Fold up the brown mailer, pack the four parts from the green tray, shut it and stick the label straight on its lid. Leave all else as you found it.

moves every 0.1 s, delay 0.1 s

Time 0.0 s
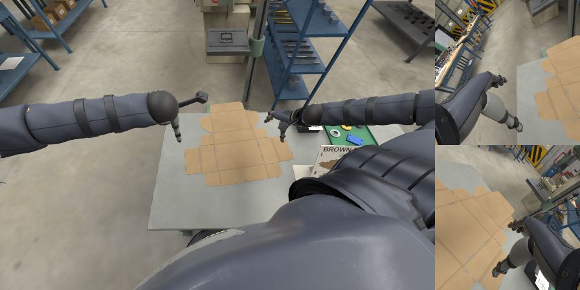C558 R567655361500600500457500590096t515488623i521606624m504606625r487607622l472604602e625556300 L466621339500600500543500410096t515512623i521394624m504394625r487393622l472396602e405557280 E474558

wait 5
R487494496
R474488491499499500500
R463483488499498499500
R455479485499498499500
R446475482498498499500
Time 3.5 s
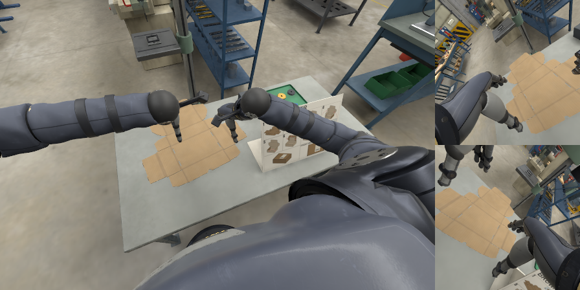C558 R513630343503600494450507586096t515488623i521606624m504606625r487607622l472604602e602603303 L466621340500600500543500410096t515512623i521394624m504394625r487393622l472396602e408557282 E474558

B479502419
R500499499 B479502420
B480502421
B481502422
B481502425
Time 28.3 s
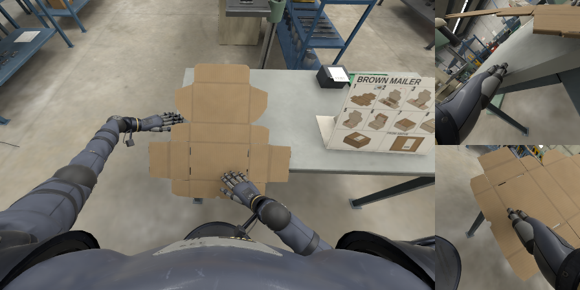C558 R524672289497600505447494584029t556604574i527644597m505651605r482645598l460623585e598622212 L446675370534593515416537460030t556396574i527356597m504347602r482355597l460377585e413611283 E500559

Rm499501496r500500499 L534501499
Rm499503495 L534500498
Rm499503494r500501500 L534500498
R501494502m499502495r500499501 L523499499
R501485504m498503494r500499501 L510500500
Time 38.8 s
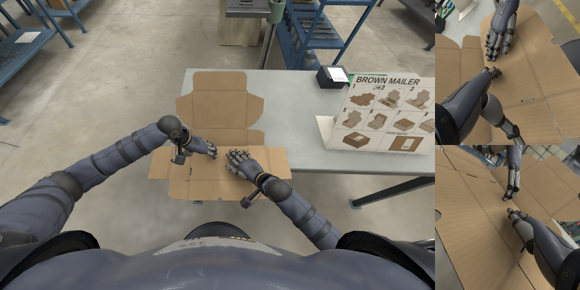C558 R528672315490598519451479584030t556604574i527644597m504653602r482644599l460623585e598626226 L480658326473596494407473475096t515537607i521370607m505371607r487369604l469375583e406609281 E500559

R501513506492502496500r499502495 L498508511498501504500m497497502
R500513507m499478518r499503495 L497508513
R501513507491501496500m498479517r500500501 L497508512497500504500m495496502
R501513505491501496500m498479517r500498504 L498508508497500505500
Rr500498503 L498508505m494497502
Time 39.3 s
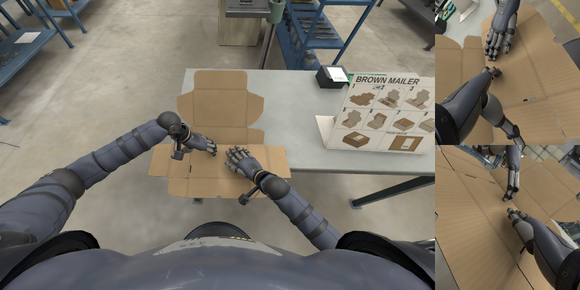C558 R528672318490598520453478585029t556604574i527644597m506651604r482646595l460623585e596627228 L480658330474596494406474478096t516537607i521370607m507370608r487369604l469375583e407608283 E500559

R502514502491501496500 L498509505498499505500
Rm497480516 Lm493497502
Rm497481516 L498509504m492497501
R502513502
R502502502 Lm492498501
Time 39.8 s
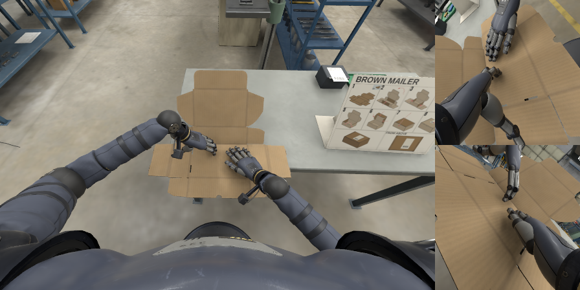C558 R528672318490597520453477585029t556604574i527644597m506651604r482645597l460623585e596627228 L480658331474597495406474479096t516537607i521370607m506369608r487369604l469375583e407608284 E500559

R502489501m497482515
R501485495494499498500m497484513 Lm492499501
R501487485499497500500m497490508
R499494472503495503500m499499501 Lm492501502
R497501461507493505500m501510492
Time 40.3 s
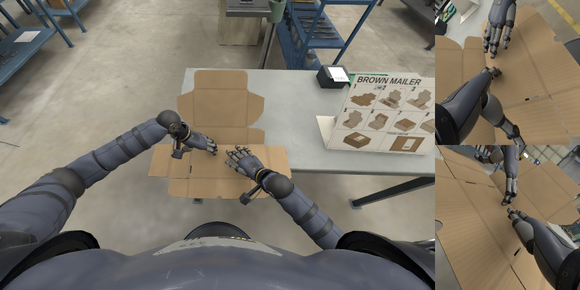C558 R528665312489598518450479584021t556604574i527644597m502635619r482645597l460623585e600624222 L480658330475597495406474479096t516537607i521370607m504367607r487369604l469375583e407608282 E500559

R495508450509490506500m502516486
R494512442510488506500m502514487 Lm494502503
R492512437509488505500m501508491 Lm494503503
R491511436507489503500
R489511443503491501500m500502498 Lm494504504
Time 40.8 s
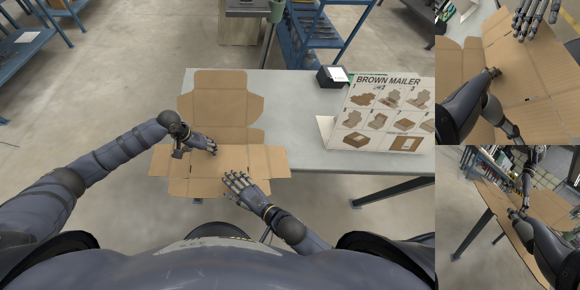C558 R524669282475592531438460568029t556604574i527644597m504652603r482645597l460623585e606609197 L480658330475597495406474479096t516537607i521370607m503367607r487369604l469375583e407608283 E500559

R488513452500493499500
R488519467494496496500 Lm495504504
R488524483489499495500 Lm495505504
R489526501483502494500 Lm496505504
R489527513479504494500
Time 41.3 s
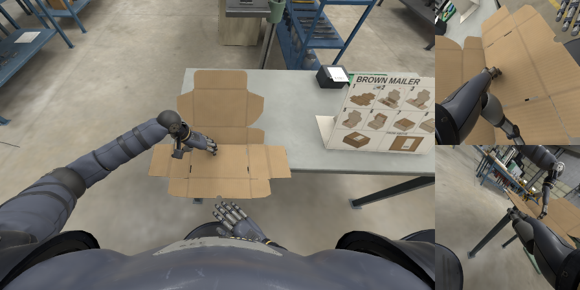C558 R517679262478595521431470566030t556604574i527644597m504654602r482645597l460623585e602610194 L480658330475597495406474479096t516537607i521370607m503368607r487369604l469375583e407608283 E500559

R490523523480504495500 Lm496506504
R493517529484504496500
R497510532490502497500 Lm496506505
R499505531
R500502520
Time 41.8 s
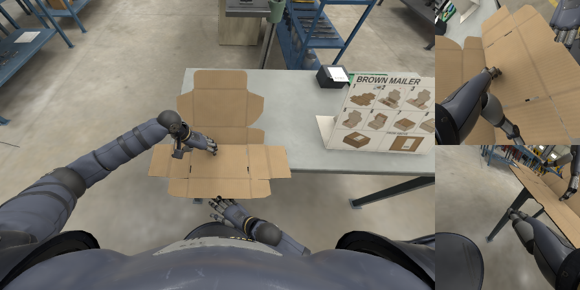C558 R514688275486599494434495575030t556604574i527644597m504654602r482645597l460623585e598623213 L480658330475597495406474479096t516537607i521370607m503368607r487369604l469375583e407608283 E500559

R500500508 Lm496506505
Lm496506505
hold
Lm496507506
hold
R500501502 Lm497507506
R500502502
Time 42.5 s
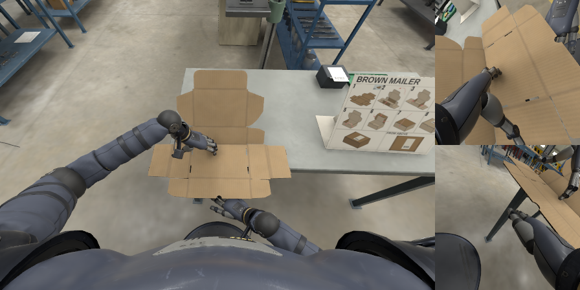C558 R514688278486599495434495575030t556604574i527644597m504654602r482645597l460623585e597623215 L480658330475597495406474479096t516537607i521370607m504369608r487369604l469375583e407608283 E500559

Lm497508505
hold
hold
R500484491
R500469483501500500500
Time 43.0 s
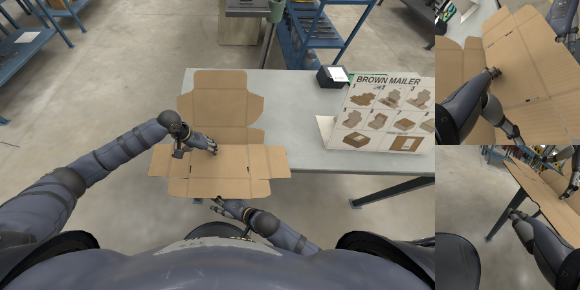C558 R514686276486599495434495575030t556604574i527644597m504654602r482645597l460623585e598622213 L480658330475597495406474478096t516537607i521370607m504369608r487369604l469375583e407608282 E500559

R501465485503499500500
R502467492505498500500
R502470500505497501500
R501473506505497501500
R501477511506498501500l500501499
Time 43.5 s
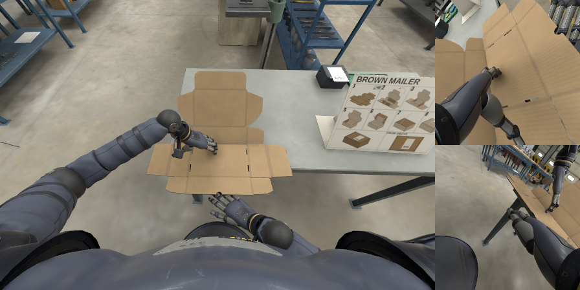C558 R515669273485599502431488572030t556604574i527644597m504654602r482645597l460622586e603617208 L481657331476597495406475478096t516537607i521370607m504370607r487369604l469375583e407608283 E500559

R501482513506498500500l500501498 Lm496507506
R502484515505497499500
R502484516503497498500
R502485519502498497500
R502487521502498496500l499503497
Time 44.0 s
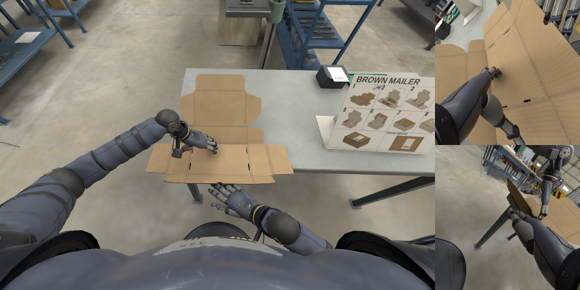C558 R516660280487599508428485568030t556604574i527644597m504654602r482645597l461620588e605618214 L481657331477597496405477478096t516537607i520370606m503369608r487369604l469375583e406608283 E500559

R502489524501497497500 Lm498508506
R501491526499497498500r500501499l498506494
R501495527499497498500l498505494 Li504502502
R502499527499497498500l496506492 Lm501509507
R502502526499498498500r496504496l495506492
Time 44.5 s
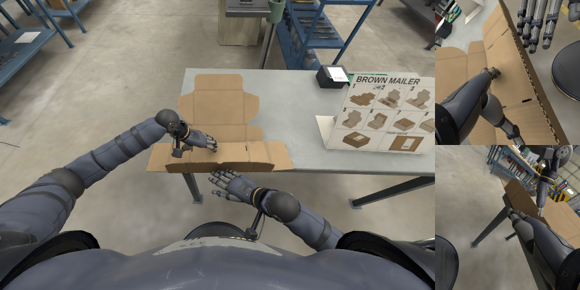C558 R517657291490599508424488563030t556604574i527644597m504654602r485643600l462622586e605621227 L480658331476597495406475476096t516537607i521370607m499369608r487369604l469375583e406608282 E500559

R502505523498498498500r496503496
R501507518r495502497l498501498 Li499500500m503507506
R501509516498500499500r495499501l501498503 Lm503507505
R501511513r494503496l502497504 Lm504507505
R502511510r494503495
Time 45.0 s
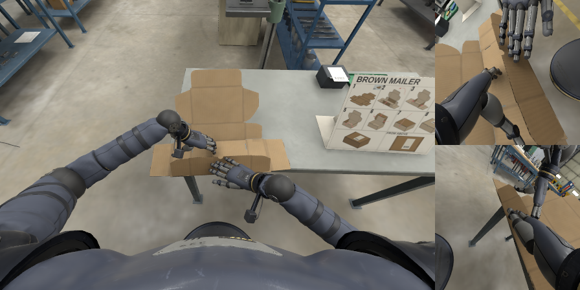C558 R518660299492599506422490561030t556604574i527644597m504654602r485644599l459624584e605623236 L480658331475597495406474477096t516537607i521371607m501370609r487369604l469375583e407608283 E500559

R502509507r494502495 Lm505507504
R501507505r494498501 Lm505507504
Rr492501496 Lm506507504
R501504502r492502495
R502498495r491502495 Lm507507505
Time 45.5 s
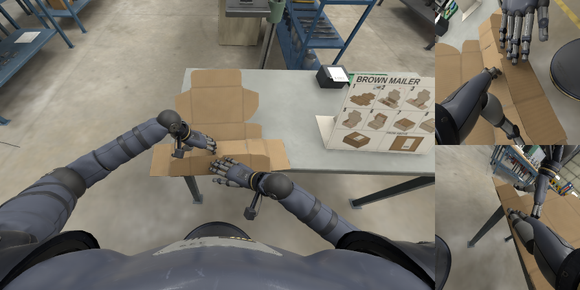C558 R518661301491599507422489561030t556604574i527644597m504654602r484645598l460623585e605623236 L480658331474597495407474476096t516537607i521371607m502370608r487369604l469375583e407608283 E500559

R501491487498502499500r492501495
R499490479499503500500r494498499 Lm507506505
R498494472500504501500r496500496
R497500468501505502500r497503494
R497506468501505503500r498502497
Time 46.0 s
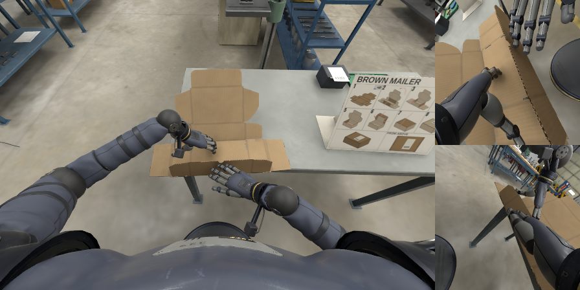C558 R517657288490599509425487565030t556604574i527644597m504654602r477646593l460623585e605621223 L480658331474597495407474476096t516537607i521371607m503370608r487369604l469375583e407608282 E500559

R497512471500504504500r499500500
R498516475499502504500r504499504
R504513480499498503500r506498505 Lm506507505
R513509484500494501500
R525510491502489500500r503499503 Lm507507505
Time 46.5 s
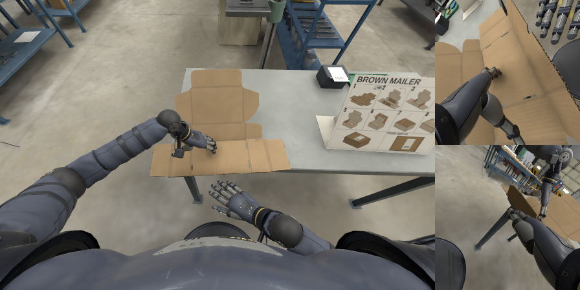C558 R519663275484598509426482564030t556604574i527644597m504654602r481645596l460623585e611613211 L480658331474597495407474475096t516537607i521371607m504369608r487369604l469375583e407608282 E500559

R535511499504485500500
R545506504503483499500
R551500507501481497500r500500499
R547496506499483496500r500501498
R539494505498487496500r500500499
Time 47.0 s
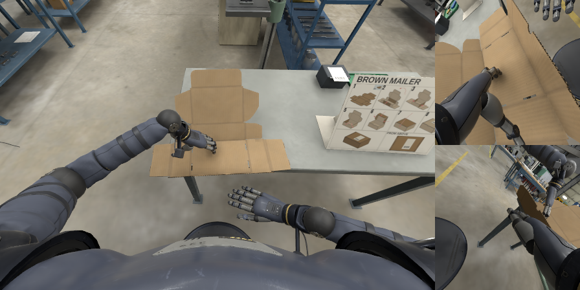C558 R542665276485599508409483537030t556604574i527644597m504654602r482646597l460623585e636586234 L480658331474597495407474475096t516537607i521371607m504370608r487369604l469375583e407608282 E500559

R535494503498488496500r500499501 Lm506506505
R534494503498488495500
R532494504498489496500
R529495504497490497500
R524496503498492498500
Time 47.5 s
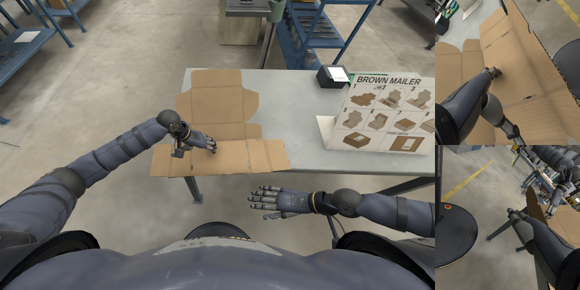C558 R559662277491600503402491519030t556604574i527644597m504654602r482645597l460623585e641569242 L480658331474597495407474475096t516537607i521371607m504370608r487369604l469375583e407608282 E500559

R516496502498494499500
R508498502499496499500
hold
hold
hold
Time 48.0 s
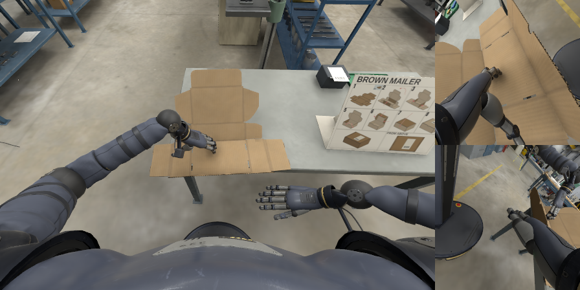C558 R565661278493600501401493511030t556604574i527644597m504654602r482645598l460623585e642564242 L480658331474597495407474475096t516537607i521371607m504370608r487369604l469375583e407608282 E500559

hold
R500500499
hold
hold
R499500500 Lm505506504
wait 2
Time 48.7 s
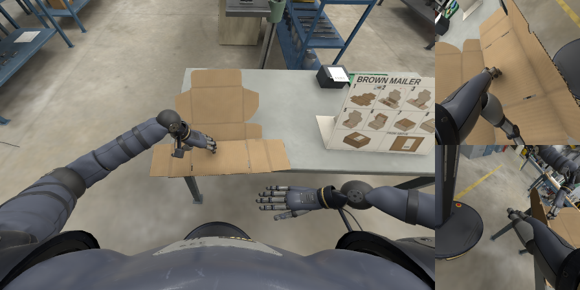C558 R565661278493600501401493511030t556604574i527644597m504654602r482645598l460623585e642564242 L480658331474597495407474475096t516537607i521371607m504370608r487369604l469375583e407608282 E500559

Rt502500500i499500500
Rt520484506i498497502m500497502
Rt530454522i496492506m500491505r502497502l501500500
Rt515421536i496490508m500485506r503492505l504501499 Lm505506505
Rt475400535i496490507m500482504r504492505l507502499
Rt434404513m500490501r503491504l507502498
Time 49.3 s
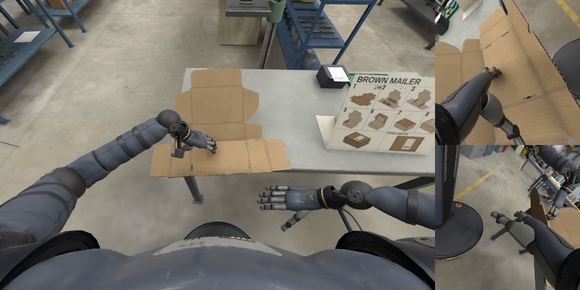C558 R565661278493600501401493511078t582545604i523634604m504640608r485639602l463623585e642564242 L480658331474597495407474475096t516537607i521371607m504370608r487369604l469375583e407608282 E500559

Rt443441498m500495499l505501500
Rt464469488m500497499l502500500
Rt487489492r501499500
Rt496495495l501501499
Rt498498497
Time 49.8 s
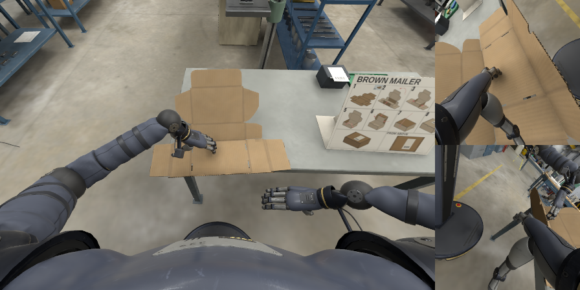C558 R565661278493600501401493511096t516465608i521630607m504630608r487631605l469623586e642564242 L480658331474597495407474475096t516537607i521371607m504370608r487369604l469375583e407608282 E500559

hold
hold
Re500503495
hold
Re500504494 Lm506506506
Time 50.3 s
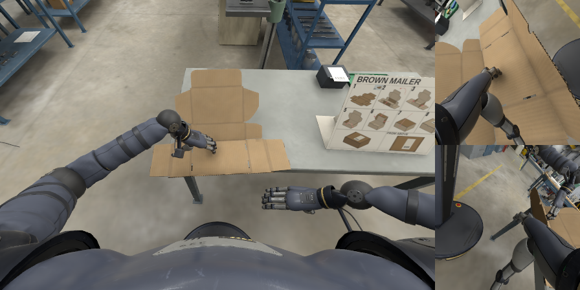C558 R565661277493600501401493511096t515463606i521630607m504630608r488631604l469625583e642565240 L480658331474597495407474475096t516537607i521371607m504370608r487369604l469375583e407608282 E500559

Re500505492
R500500500
Re499506492
Re499508489
Re498509488 Lm505505504
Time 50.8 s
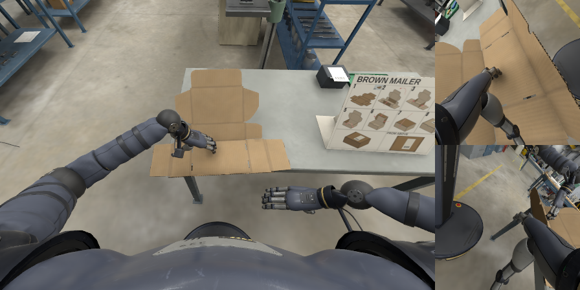C558 R565660278493600501401493511096t515463606i521630607m504630608r488631604l469625583e641568236 L480658331475597495407474475096t516537607i521371607m504370609r487369604l469375583e407608282 E500559

Re498509487
Re496514483
Re495516481
Re493519477
Re489524474
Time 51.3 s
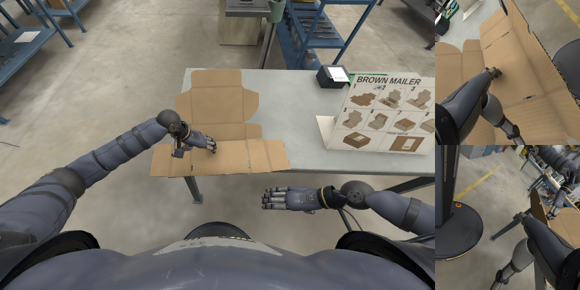C558 R565660278493600501401493511096t515463606i521630607m504630608r488631604l469625583e639576227 L480658331475597495407474475096t516537607i521371607m504370609r487369604l469375583e407608282 E500559

Re485528472 Lm505505504
Re481531471
Re477533472 Lm506505503
Re474533474
Re471533476
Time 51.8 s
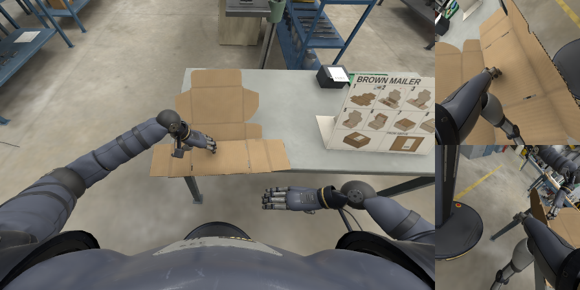C558 R565660278493600501401493511096t515463606i521630607m504630608r488631604l469625583e628593211 L480658331475597495407474475096t516537607i521371607m504369608r487369604l469375583e407608282 E500559

Re468533479
Re465532482
Re463531486
Re461530489
Re459529492
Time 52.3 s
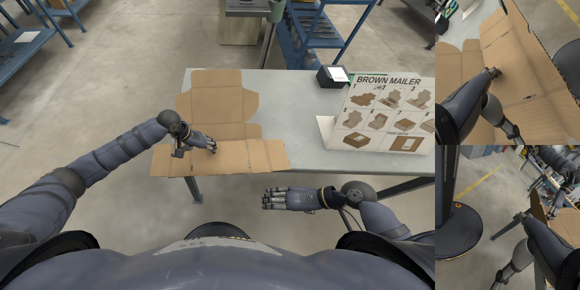C558 R565660278493600501401493511096t515463606i521630607m504630608r488631604l469625583e608611202 L480658331474597495407474475096t516537607i521371607m504369607r487369604l469375583e407608282 E500559

Re457528496 Lm505506505
Re456526500
Re464519502
hold
hold
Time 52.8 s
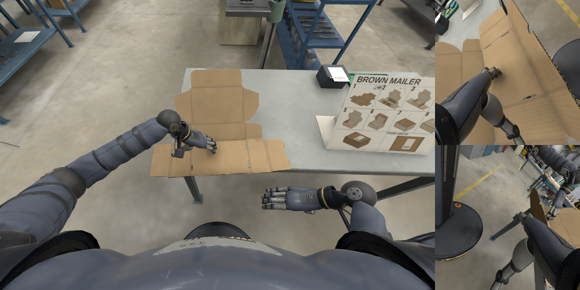C558 R565660278493600501401493511096t515463606i521630607m504630608r488631604l469625583e589622201 L480658331474597495407474475096t516537607i521371607m504369608r487369604l469375583e407608282 E500559

R501501502
R505504511500498500500
R507508521500495500500
R502511525500495500500 Lm506506505
R498510524e500510526
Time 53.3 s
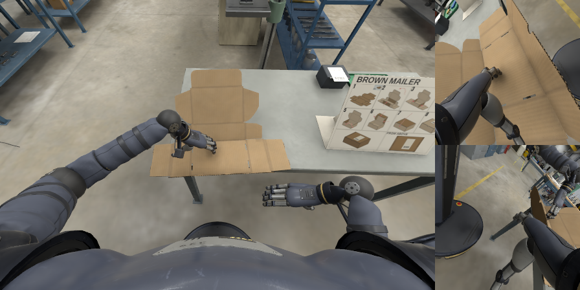C558 R566663284493600501400493507096t515463606i521630607m504630608r488631604l469625583e593624210 L480658331474597495407474475096t516537607i521371607m504369608r487369604l469375583e407608282 E500559

R506501522499501497500
R516491521499503493500
R518486524500504492500
R512484528500504492500
R503481533499504492500e518497536
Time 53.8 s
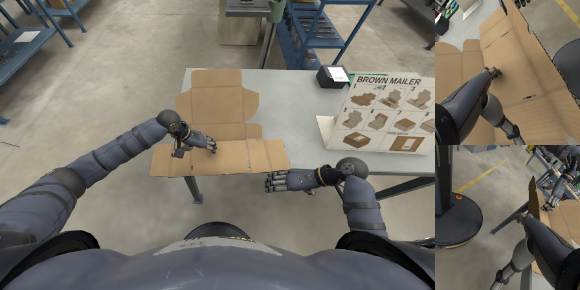C558 R572660296502600500401502510096t515463606i521630607m504630608r488631604l469625583e597626223 L480658331474597495407474475096t516537607i521371607m504370608r487369604l469375583e407608282 E500559

R494480536499504492500e516496541
R490482533499502493500e510497541
R487486529499500493500e510494539
R484489527499498494500l500501499e505494538
R480490526500497495500e502493538
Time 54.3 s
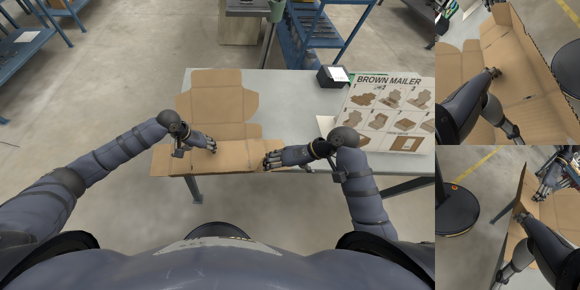C558 R568651313517598497402518513096t515463606i521630607m504630608r488631605l469625583e603623246 L480658331474597495407474475096t516537607i521371607m504369608r487369604l469375583e407608282 E500559

R477492522500495494500r499500499e501492537
R476494518500494494500r499500500e495494534
R475496514500492494500e493495531
R475497511500490494500m499501500e496492530
R477498507500490494500m499502500e498490527
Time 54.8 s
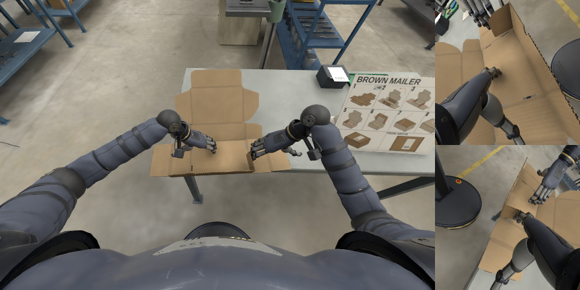C558 R556647323529596500404529501096t515463606i521630607m504629608r487631604l469625583e601619265 L480658331474597495407474475096t516537607i521371607m504370608r487369604l469375583e407608282 E500559

R479499503500490495500m500501500e498490522
R481501499500492496500i500501499e495495515
R484502495501494497500
R487503492
R491504491i500502499
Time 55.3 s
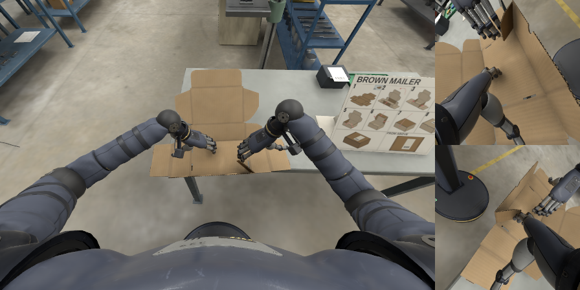C558 R546647323537593505408538487096t515463606i521629608m504631608r487631605l469625583e599617271 L480658331475597495407474475096t516537607i521371607m504370608r487369604l469375583e407608282 E500559

R494504491i501502498
R497503494
R499502497
R500500501
R504497508
